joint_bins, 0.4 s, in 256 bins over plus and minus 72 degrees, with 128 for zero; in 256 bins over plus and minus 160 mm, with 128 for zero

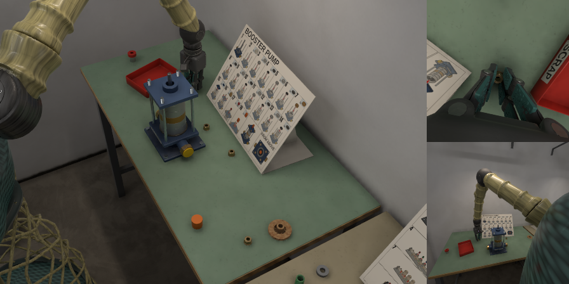R joints 120 12 -17 94 19 -27 -7, 731 -477 28, -1 0 -100, 48 88 0, 15. Torso joints 705. Base. Camera -584 -813 1112, 69 14 -71, 20 -98 0

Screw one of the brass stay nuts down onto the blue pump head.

145 126 130 145 117 130 113 27 128 128 128 128
